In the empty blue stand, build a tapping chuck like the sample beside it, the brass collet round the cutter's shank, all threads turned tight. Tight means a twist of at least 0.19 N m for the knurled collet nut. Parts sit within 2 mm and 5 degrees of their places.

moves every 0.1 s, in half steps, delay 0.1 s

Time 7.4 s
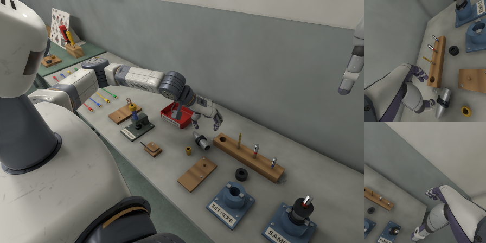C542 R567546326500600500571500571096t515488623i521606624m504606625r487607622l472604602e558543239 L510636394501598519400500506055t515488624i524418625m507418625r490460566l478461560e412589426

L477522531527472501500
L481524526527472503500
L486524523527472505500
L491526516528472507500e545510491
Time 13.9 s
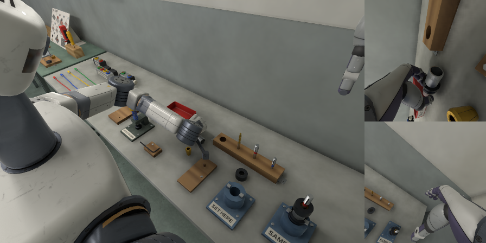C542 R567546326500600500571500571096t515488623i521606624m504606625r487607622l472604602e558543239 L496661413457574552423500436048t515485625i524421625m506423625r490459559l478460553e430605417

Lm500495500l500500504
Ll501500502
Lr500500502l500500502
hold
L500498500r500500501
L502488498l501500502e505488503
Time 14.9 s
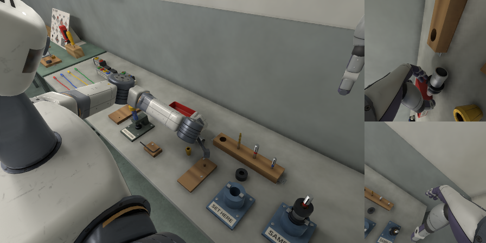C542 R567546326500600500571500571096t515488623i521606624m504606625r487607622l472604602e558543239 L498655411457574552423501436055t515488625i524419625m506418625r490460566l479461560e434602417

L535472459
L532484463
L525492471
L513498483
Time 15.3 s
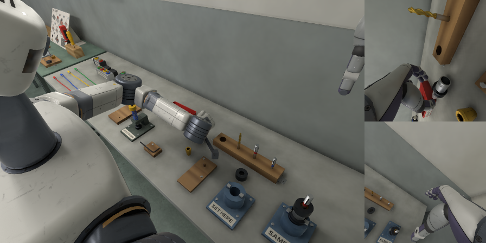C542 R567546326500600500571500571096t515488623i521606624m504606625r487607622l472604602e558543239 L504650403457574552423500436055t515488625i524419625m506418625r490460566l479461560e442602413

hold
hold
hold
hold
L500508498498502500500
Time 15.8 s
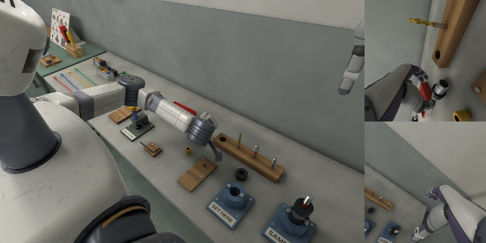C542 R567546326500600500571500571096t515488623i521606624m504606625r487607622l472604602e558543239 L505650402457574552423500436055t515488625i524419625m506418625r490460566l479461560e443602413

L499516496498504500500e496500503
L499526496e498504500
L500532498500502500500
L500536500
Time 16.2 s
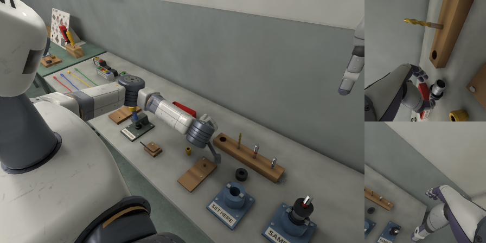C542 R567546326500600500571500571096t515488623i521606624m504606625r487607622l472604602e558543239 L505653401458574552422500437055t515488625i524419625m506418625r490460566l479461560e442603413

L500536500
L500528500
L500520500
L500510500
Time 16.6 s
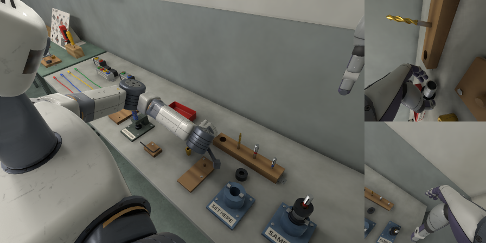C542 R567546326500600500571500571096t515488623i521606624m504606625r487607622l472604602e558543239 L505660401458574552422500438055t515488625i524419625m506418625r490460566l479461560e442607411

L500504500
hold
Lt500495500i500505500m500505500
hold
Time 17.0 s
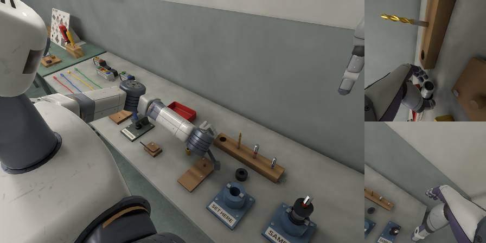C542 R567546326500600500571500571096t515488623i521606624m504606625r487607622l472604602e558543239 L505661401458574552422500438054t515488625i524419625m506419625r490460566l479461560e442607411

Lt500495500i500505500m500505500
Lt500496500i500505500m500505500
Lt500496500i500505500m500505500
Lt500496500m500505500
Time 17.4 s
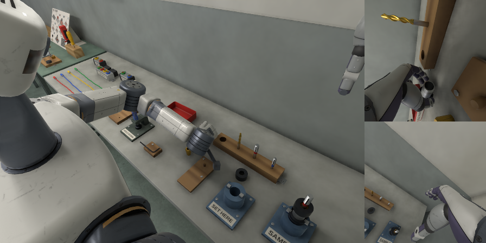C542 R567546326500600500571500571096t515488623i521606624m504606625r487607622l472604602e558543239 L505661401458574552422500438041t515482625i524426625m506426625r490460566l479461560e442607411

Lt500496500i500504500m501505500
Lt500496500i500504500m501505500
Lt500495500i500504500m500505500
Lt500495500i500504500m500505500
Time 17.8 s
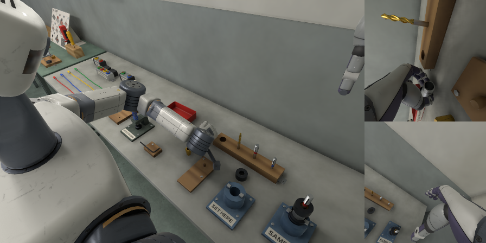C542 R567546326500600500571500571096t515488623i521606624m504606625r487607622l472604602e558543239 L505661401458574552422500438032t515478625i524430625m507431625r490460566l479461560e442607411

Lt500495500i500504500m500505500
Lt499500500i500504500m500501500
Lt500497499i499500500m500501499
Lt500490497i499503499m500504498r500500499l500500499
Lt502481495i499506498m499508497r500500497l500500497
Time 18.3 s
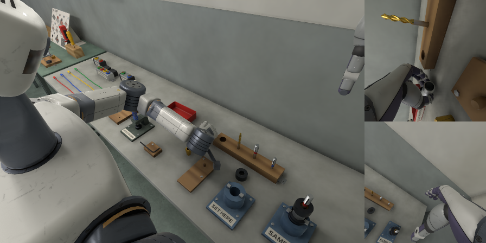C542 R567546326500600500571500571096t515488623i521606624m504606625r487607622l472604602e558543239 L505661401458574552422500438028t515476625i524433625m506434625r490460566l479461560e442607411

Lt502478494i499509497m499510496
Lt502480494r500500497
Li499510497m500511496r500500497l501499498
Lt502481495l501499498
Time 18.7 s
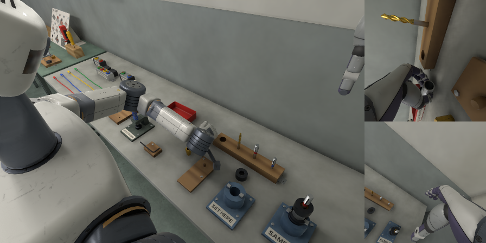C542 R567546326500600500571500571096t515488623i521606624m504606625r487607622l472604602e558543239 L505661401458574552422500438025t515473624i524433625m506434625r490460563l479460557e442607411

Lr500500497l501499498
Lr500500497l500500498
hold
L498488500498500498500m499510497r500499497l500500498
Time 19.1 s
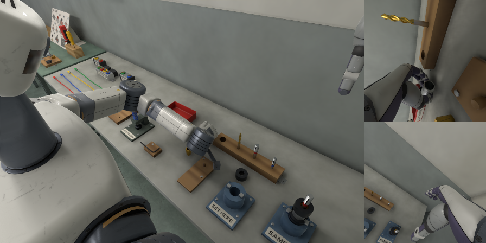C542 R567546326500600500571500571096t515488623i521606624m504606625r487607622l472604602e558543239 L505661401458574552422500438025t515473624i524434625m507434625r490460559l479460554e442607411

L498464500493500493500
L498444502488500488500
L498438502483500485500r500499499l500499499e470470526
L498442502480500483500
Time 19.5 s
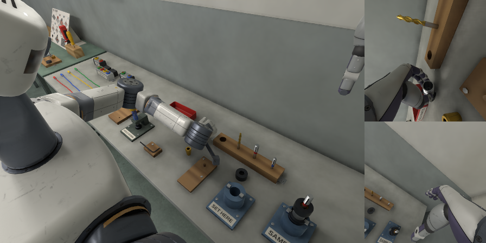C542 R567546326500600500571500571096t515488623i521606624m504606625r487607622l472604602e558543239 L505654401462580547422500438023t516473624i525434625m506436625r490459557l479459552e438603415

L498448502479500484500
L496458503479500484500t501482494i498511497m500506497r499499499l500499499
L496462503479500484500
L496466503479500484500
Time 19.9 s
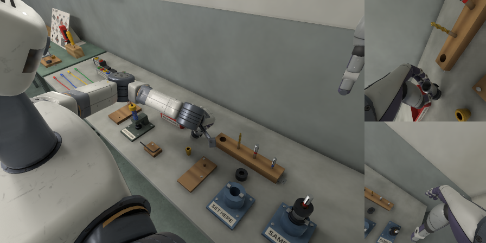C542 R567546326500600500571500571096t515488623i521606624m504606625r487607622l472604602e558543239 L505644402473590534422500438021t516472624i525433625m506439624r490458556l478458551e430600419

L497468505479500484500
L497470505480500481500
L496474503480500481500t500483495i497513496m501503499r500499500
L496478503479500484500
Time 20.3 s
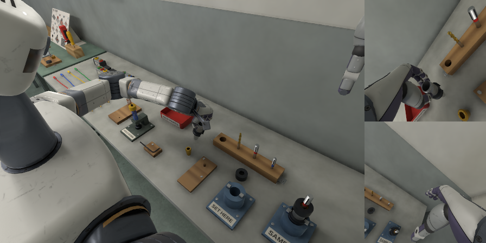C542 R567546326500600500571500571096t515488623i521606624m504606625r487607622l472604602e558543239 L505639402483596522422500438021t516471624i525432625m506439624r490458556l478458551e423600421

L497480505479500484500
L497486505479500484500e458500506
L496490503480500483500e458500506
L496492503486500489500e468500504
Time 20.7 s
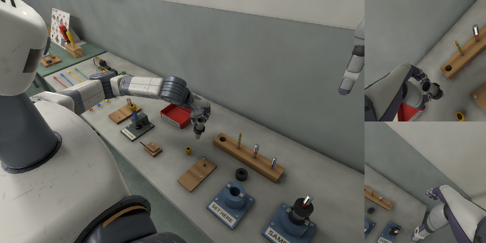C542 R567546326500600500571500571096t515488623i521606624m504606625r487607622l472604602e558543239 L504636402494600507422500438021t515472624i524433625m506438624r490457556l478458551e414601423

L498496500493500493500e484500501
hold
hold
hold
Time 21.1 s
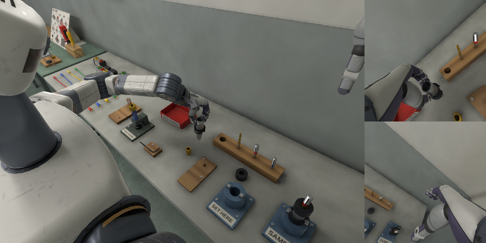C542 R567546327500600500571500571096t515488623i521606624m504606625r487607622l472604602e558543239 L504635402500600500422500438021t515472624i524433625m506438624r490457556l478458551e410601423

L508490478500498500500
L515484452
L526476424500496500500
L533472406
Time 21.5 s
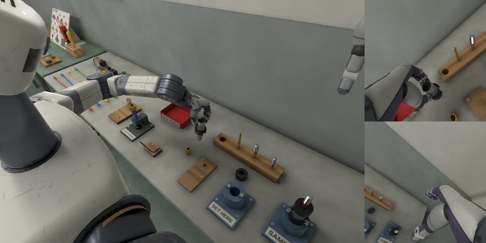C542 R567546327500600500571500571096t515488623i521606624m504606625r487607622l472604602e558543239 L506634396500600500422500437021t515472624i524433625m506438624r490457556l478458551e418602422

L537466395500496500500
L538466393500496500500e613494462
L538466391500494500500e614472460
L538466391e612438460
